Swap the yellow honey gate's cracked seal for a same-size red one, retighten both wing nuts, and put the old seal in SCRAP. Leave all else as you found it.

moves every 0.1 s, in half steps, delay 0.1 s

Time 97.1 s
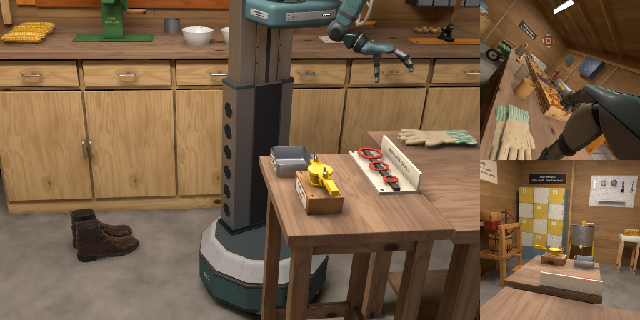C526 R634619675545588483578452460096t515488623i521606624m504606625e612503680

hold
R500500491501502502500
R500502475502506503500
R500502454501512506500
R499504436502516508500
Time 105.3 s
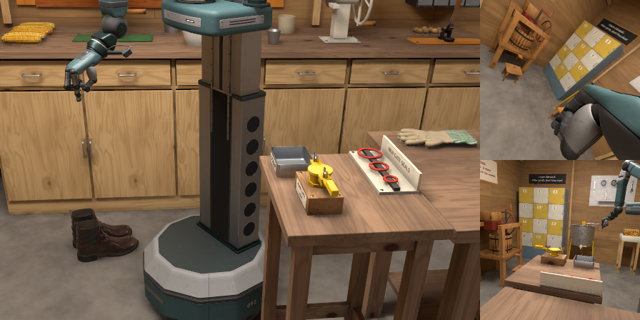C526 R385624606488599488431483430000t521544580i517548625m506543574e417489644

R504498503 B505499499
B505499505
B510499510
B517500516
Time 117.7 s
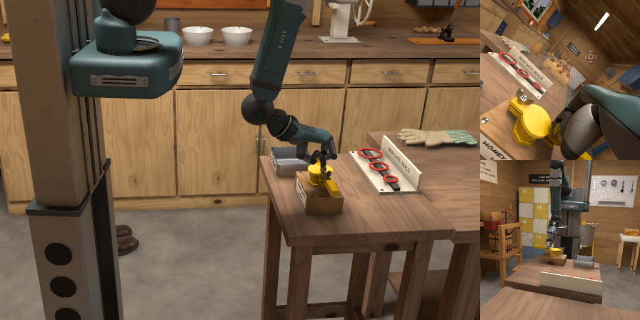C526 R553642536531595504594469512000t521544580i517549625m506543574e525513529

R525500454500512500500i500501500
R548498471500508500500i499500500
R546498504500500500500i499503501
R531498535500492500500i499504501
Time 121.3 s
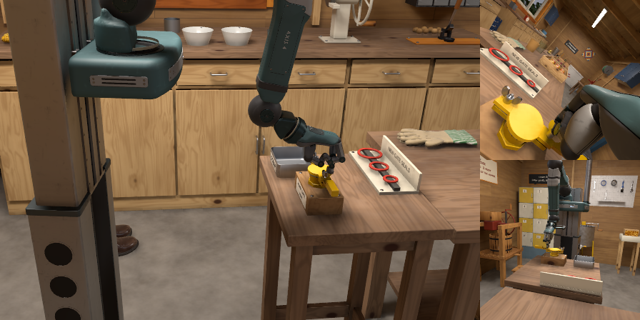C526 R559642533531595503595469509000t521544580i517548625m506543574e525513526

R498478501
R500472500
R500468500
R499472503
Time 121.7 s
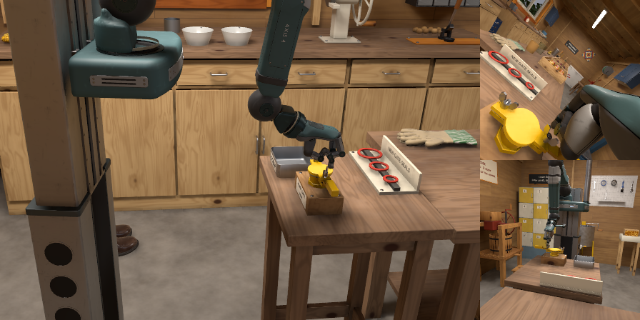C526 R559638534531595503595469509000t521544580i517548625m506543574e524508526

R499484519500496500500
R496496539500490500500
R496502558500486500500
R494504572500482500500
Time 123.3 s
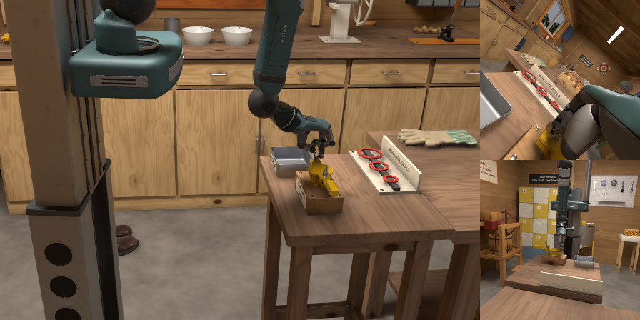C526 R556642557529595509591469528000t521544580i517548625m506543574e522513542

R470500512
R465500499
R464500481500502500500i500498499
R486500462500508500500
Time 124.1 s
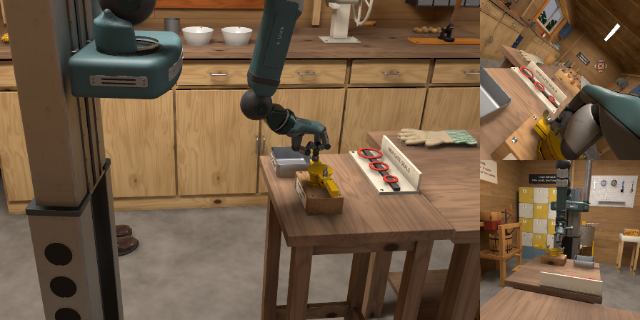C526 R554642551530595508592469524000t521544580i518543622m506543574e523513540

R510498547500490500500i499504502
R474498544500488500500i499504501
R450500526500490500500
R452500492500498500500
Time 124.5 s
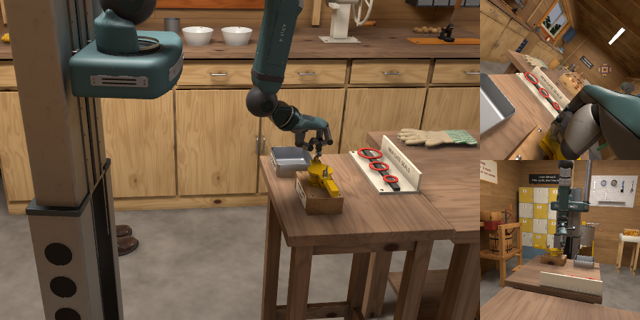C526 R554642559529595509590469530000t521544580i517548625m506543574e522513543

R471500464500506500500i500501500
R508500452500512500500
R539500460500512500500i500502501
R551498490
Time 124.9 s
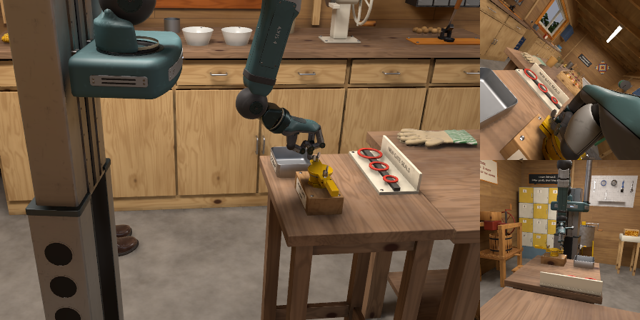C526 R551642552530595508592469526000t521544580i518545624m506543574e522513541

R545498519500498500500i499502501
R516498541500492500500i499505502
R482498549500488500500i499506502
R456498532500490500500i499505502
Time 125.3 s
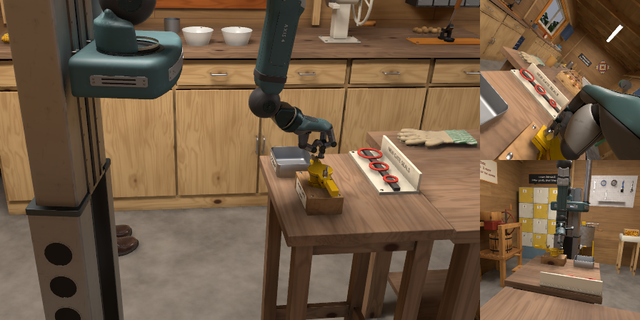C526 R557642556529595509591470528000t521544580i517548625m506543574e522512541

R446500505
R465500474500504500500
R496500452500512500500i500499500
R531500457500512500500i500498500
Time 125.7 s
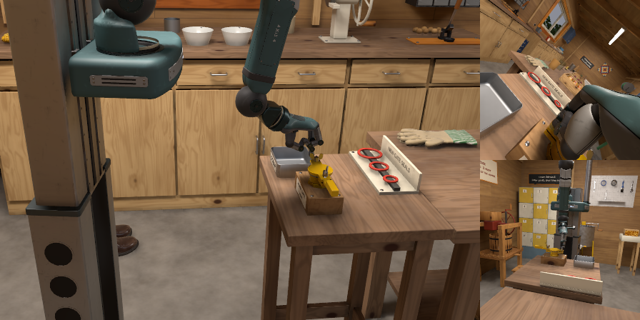C526 R549642556529595509591469528000t521544580i516553626m506543574e522513544

R553500475500508500500i500498499
R549498509500500500500i500498499
R529498539500492500500
R492498548499488498500i499504502
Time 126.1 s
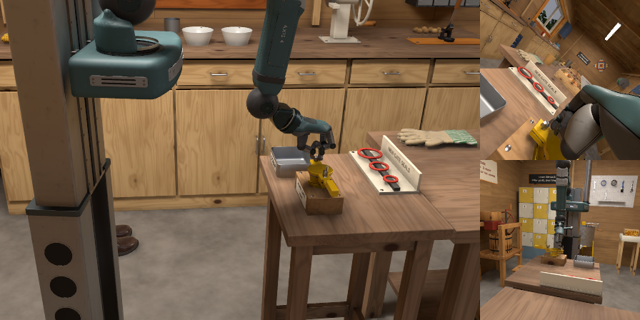C526 R557642553529595508592470525000t521544580i518545623m506543574e523512539

R462498539501488497500
R449498510i499502500
R457500481501502502500i500498499
R490500457501510502500
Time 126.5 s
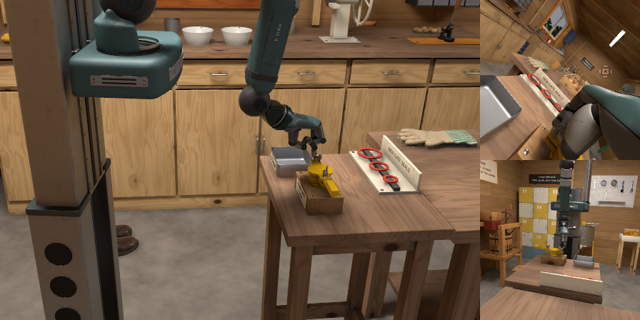C526 R550641558530595510590469531000t521544580i516554626m506543574e521513545

R523500451500514500500i501494498
R545500470i501495499
R555498499i500498500
R534498532500494500500i500499500
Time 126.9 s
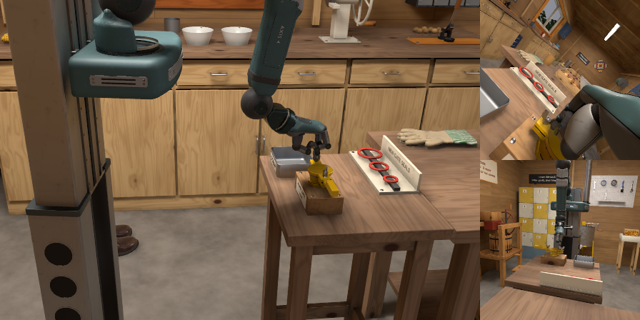C526 R555642551530595508592469524000t521544580i518544623m506543574e523513539

R503498551500488500500i499502500
R471498542500488500500i499502500
R448500522500492500500i500501500
R456500488500500500500
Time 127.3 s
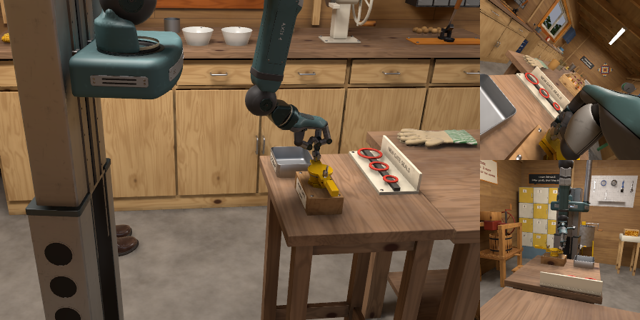C526 R553641559529595509590469530000t521544580i518545624m506543574e521512544

R481500462500508500500i500502501
R511502457500510500500
R531502469500510500500
R534502488i499502501
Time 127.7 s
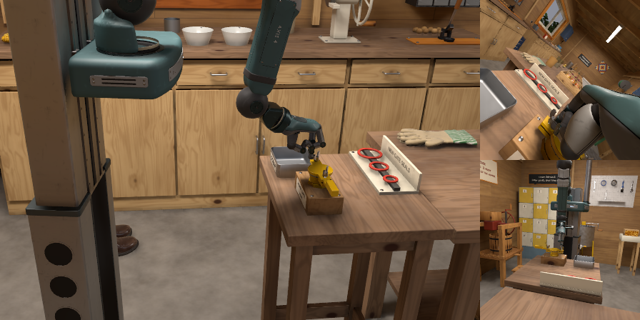C526 R551642552530595508592469526000t521544580i518547624m506543574e522513541

R528502500
R515500503i500501500
hold
hold
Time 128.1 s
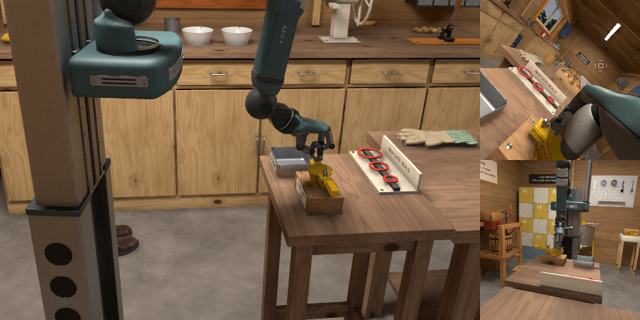C526 R556642552530595508592469524000t521544580i518546624m506543574e523513539

Ri500502501
R502500499
R506502503
R508502507i499501500
R507500512500498500500
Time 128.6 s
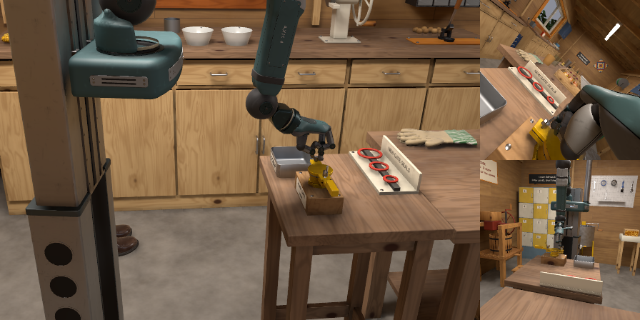C526 R556642552530595508592469524000t521544580i518547624m506543574e523513539

R504500516500496500500
R500500516500496500500
R495500516500496500500
R493500513
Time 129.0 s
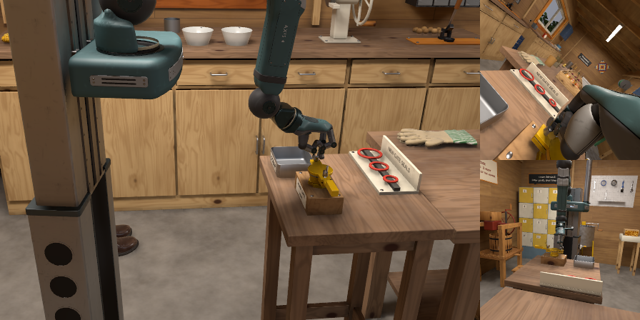C526 R557642555529595508591469526000t521544580i518546624m506543574e522513541

R495498507500498500500
R497494502i500502501
R498488501i500503501
R498478501
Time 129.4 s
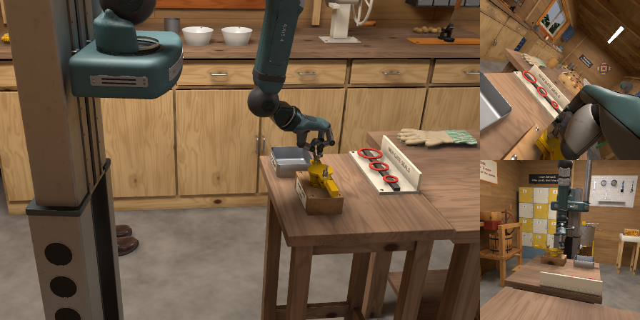C526 R557642557529595509591469528000t521544580i517547624m506543574e522512542

R499472498i500501500
R497476495498500505500
R491486489497502511500
R488488484495504516500i499502501
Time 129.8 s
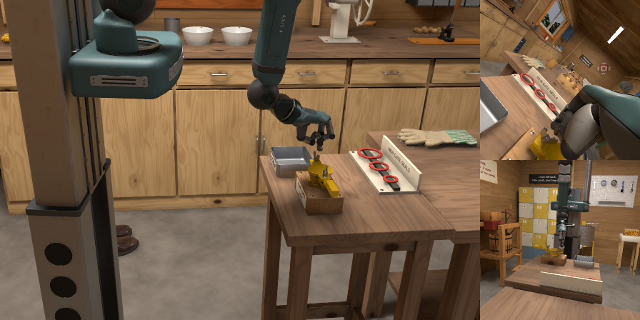C526 R556637557528596508591471528000t521544580i518546624m506543574e520507542

R485486481495504519500i499502501
R486486483495502519500
R489488485495502516500
R494494490
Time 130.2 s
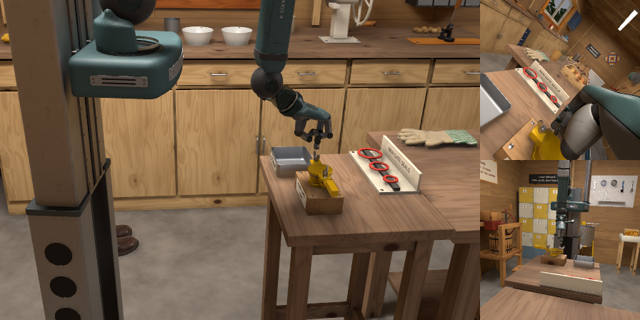C526 R553634553516599504595484527000t521544580i517547624m506543574e517499539

hold
hold
hold
Rt500500502i499504501m500500501
Rt499499516i498518504m499501511
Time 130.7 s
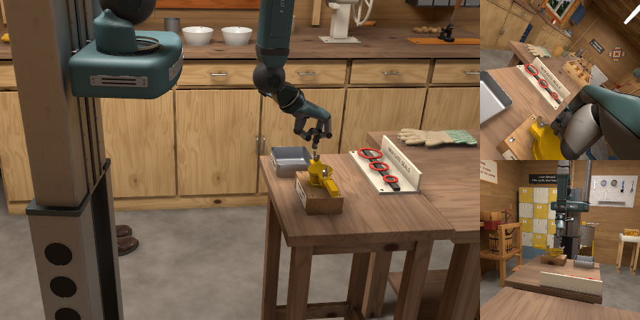C526 R552634552512599503596487526000t521544580i517547624m506543574e516497538

Rt497482537i498537504m498515534
Rt495454540i502545501m498537546
Rt496450525i504540497m499557536
Rt498462505i503528495m500542515
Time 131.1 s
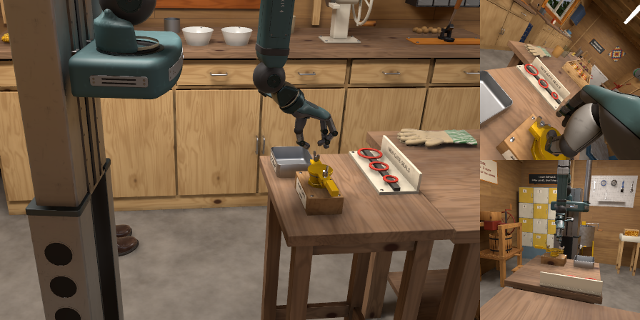C526 R552634552512599503596487526046t517515623i517585629m504567618e516497538

Rt499482498i503515496m500528502
hold
hold
hold
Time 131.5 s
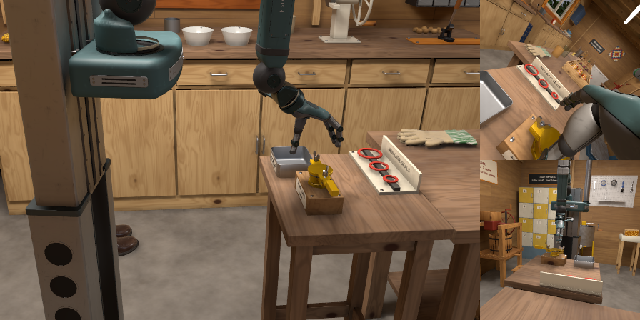C526 R552634552512599503596487526096t515488623i521605624m504606626e516497538

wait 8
R501500502499500503500t500503501i500499501m500499500
R503502505498498505500t500517501i500484501m500488499
R506506510498498508500t500516501
R512512518496496514500t500512500i500488500m500489500
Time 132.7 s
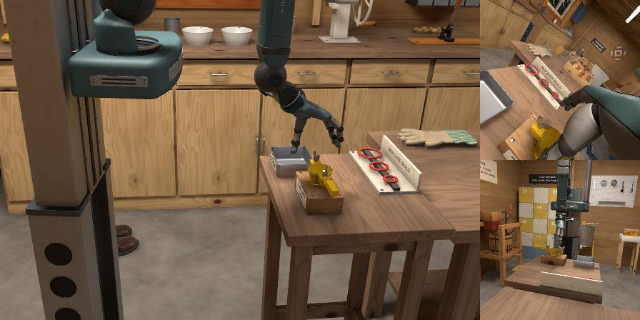C526 R552634552510599503596489527093t515493624i521600625m504603626e515496538

R514520522495496516500t500511500i500489500m500487500
R510530517497496511500t500513500i500487500m500488500
R505534509498498505500t500513500i500488500m500488500
R502526503t500510500i500488500m500488500
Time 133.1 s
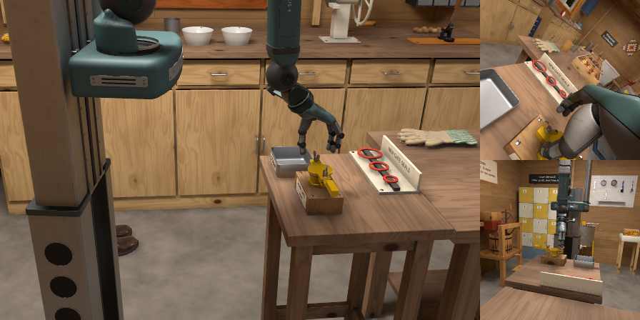C526 R554638556501600500596499529057t515511625i521581625m504586625e516498540

R500516500t500509500i500493500m500488500
Rt500508500i500495500m500489500
R500502500t500503500i500497500m500495500
Rt500499500i500499500m500499500
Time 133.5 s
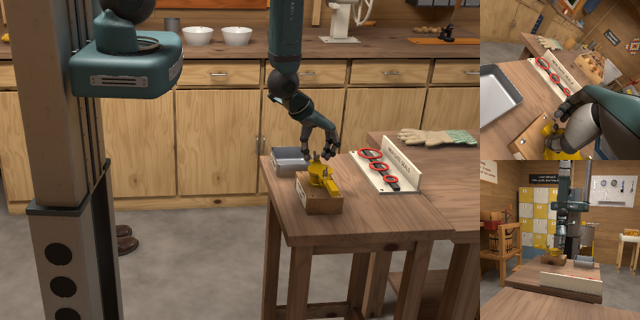C526 R554642556500600500596500529032t515523625i521570625m504571625e518502541

Rt501510497i500492498m500497499
Rt500505500i500495500m500495500
hold
Rt500501501i500498501m500496501
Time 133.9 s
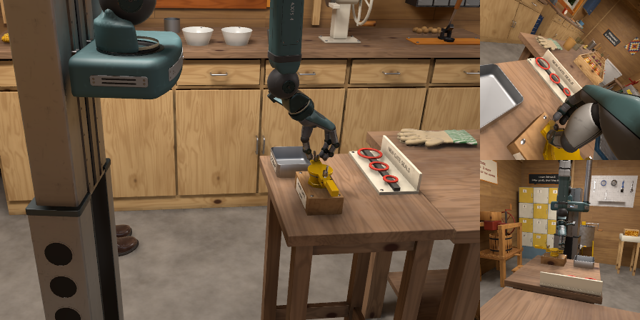C526 R554642556500600500596500529020t515529624i521564625m504566625e518502541

Rt500503500i500495500m500495500
Rt500504500i500495500m500495500
Rt500504500i500494500m500494500
Rt500504500i500495500m500495500
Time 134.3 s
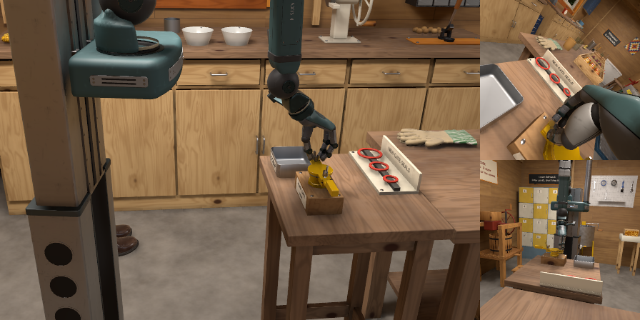C526 R554642556500600500596500529013t515532624i521559626m504560625e518502541

Rt500504500i500494500m500495500
Rt500499500i500499500m500494500
Rt500503499i500497499m500499499
Rt501509497i500495497m500499498
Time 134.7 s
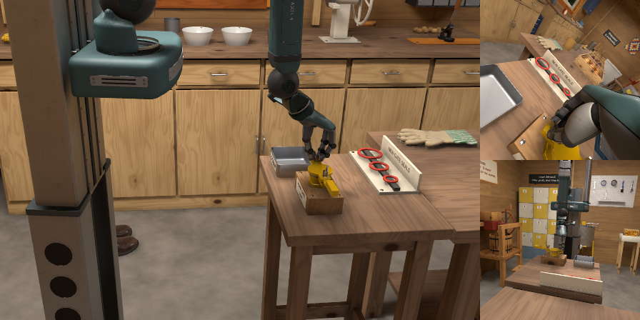C526 R554642556500600500596500529008t515532625i521556626m504555626e518502541

Rt501512496i500493497m500499498
Rt501511497m500497499
R499494498
R500486500
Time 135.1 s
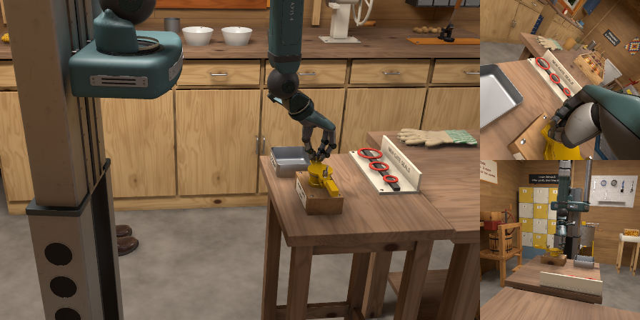C526 R554642556500600500596500529005t515535624i521555625m504556625e518502541

R500476500m500496498
R501470502i499493498
R509472509500498500500
R518484520t501510497
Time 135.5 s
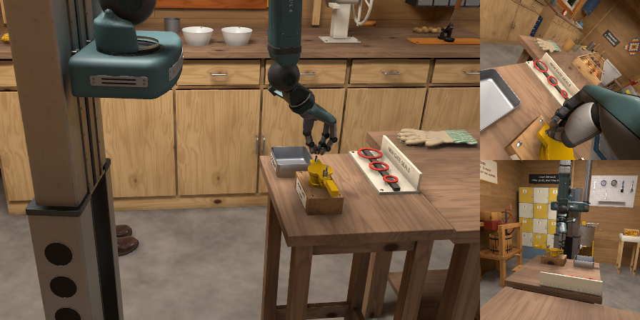C526 R554637557500600500596500530005t515535624i521555625m504556625e516498541

R531508535500494500500
R542530546500492500500
R548546553500492500500t501511497i499492497m501496498
R549556555500494500500t501512496
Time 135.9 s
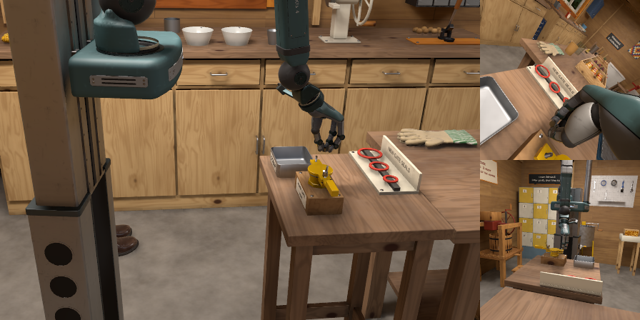C526 R562640564500600500594500534005t515535624i521555626m504555625e516500543

R549562555500494500500i499491497
R547564552500494500500
R540564546501494497500
R532562537501496497500
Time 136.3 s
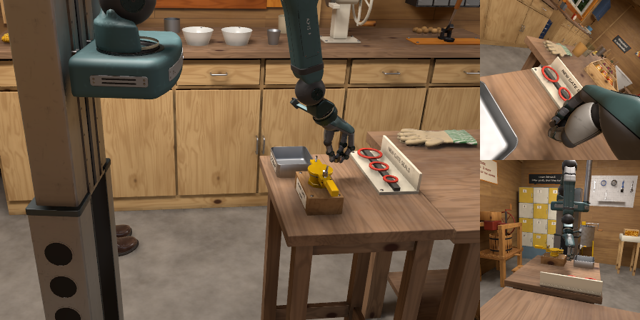C526 R572654576499600500592501538005t515535624i521555626m504556625e520515550

R520556523
R509546511
R502532503
R501518502t501506498i500496498
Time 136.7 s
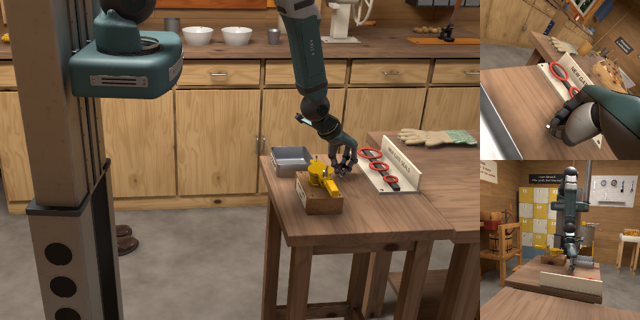C526 R577664580500600500592500540000t515541622i520551624m504553624e522529552

Rm500499500
R499514498
R499514498498500501500t500506498i500494498m500498499
hold
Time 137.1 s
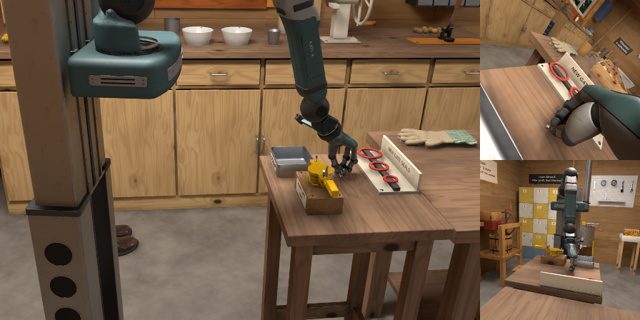C526 R576665580500600500592500540000t516542622i521551624m504553624e522530553

hold
R499508498500500500500
R499504498t500501500i500500499m500502500
R499502498t500490502i500510501m500510501
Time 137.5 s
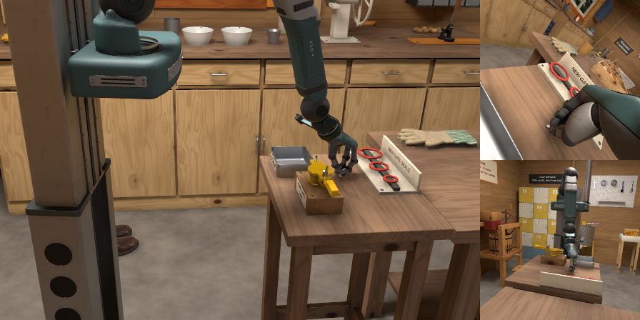C526 R576665580500600500592500540000t516542622i521551625m504553624e522530553

Rt499484503i500516501m500515502
R497500499t499482503i500515501m500512501
R497498499t499485501
R500492500
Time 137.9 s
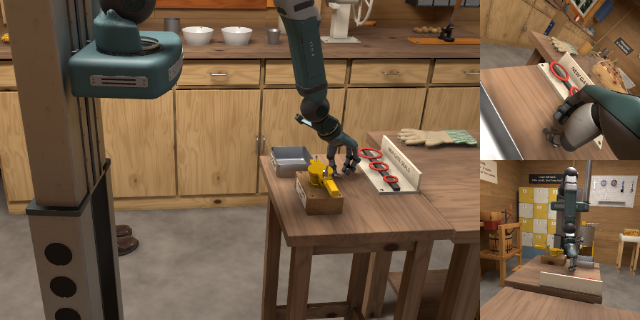C526 R576665580500600500592500540026t515526625i521567626m504567625e522530552

R499486498t500499500m500501500
R499478498t500502500
R499474498
R486472492
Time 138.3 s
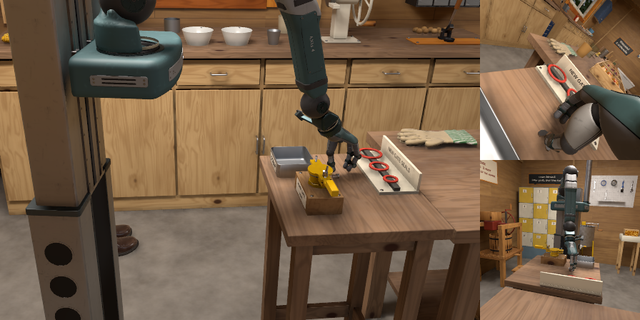C526 R576661580500600500592500540030t515523624i521569626m504569625e522527552

R475476484t500501500
R482484487
hold
hold
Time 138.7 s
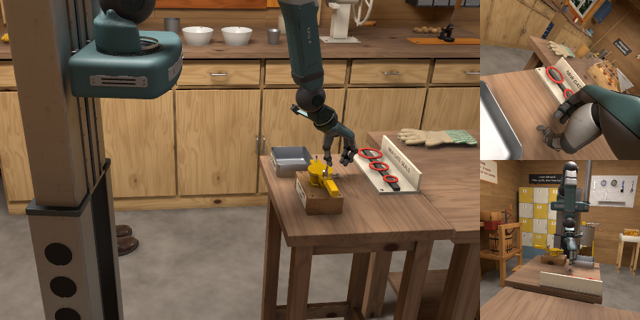C526 R573657578500600500592500540029t515525624i521569626m504569625e521521552

hold
R499500498
Rt515505500i500510501m500505501
Rt540525492i502534498m500526504
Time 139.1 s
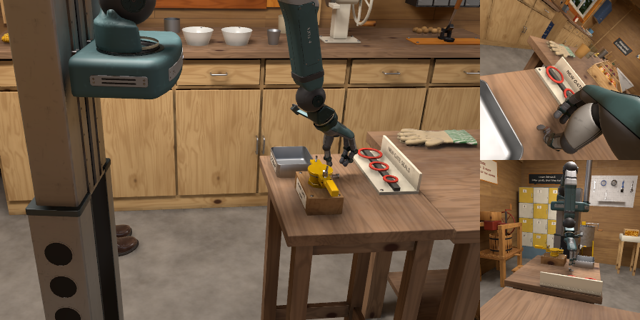C526 R573657578500600500592500540029t516525624i521569626m504569625e521521551

Rt549544477i504558484m500557496
Rt534558461i504555476m500567482
Rt501558456i503538475m500552475
Rt487538470m500522485
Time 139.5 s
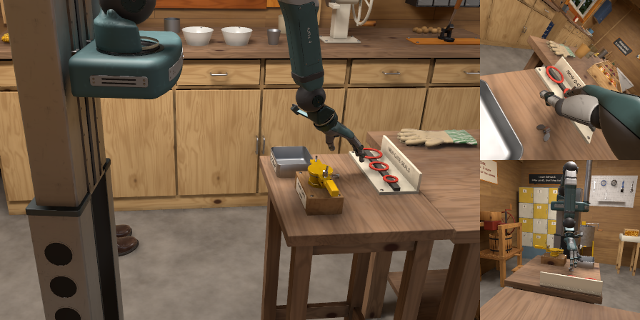C526 R573657578500600500592500540041t572577594i525632609m504635618e521521551

Rt489514489i501504496m500510491
Rt497499502i497488511m500496503
Rt499486510i491460526m499459519
Rt490473514i491429526m500411505
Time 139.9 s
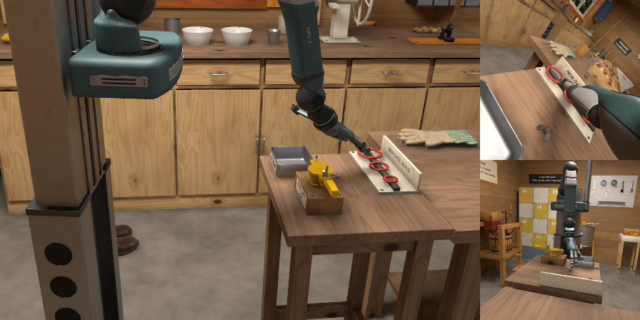C526 R573657578500600500592500540024t559600577i524634607m504645610e521521551

Rt478462508i496423512m502408467
Rt468457496i499451501m503444450
Rt476471493
R500500500t487483497i500494499
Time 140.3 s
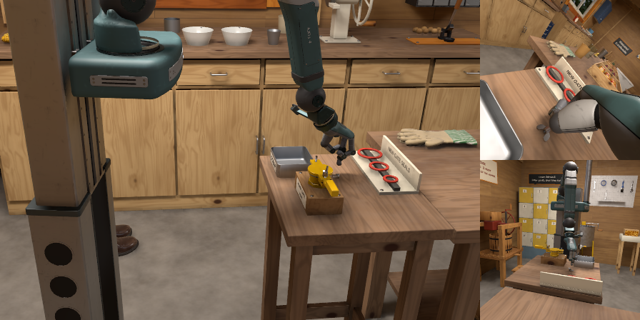C526 R573657578500600500592500540000t532556585i517554626m506545581e521521551

Rt493494498i500496499m500499496
Rt497498498i500497499
R499502498503502496500t497498498
R498504497504502491500i500497499
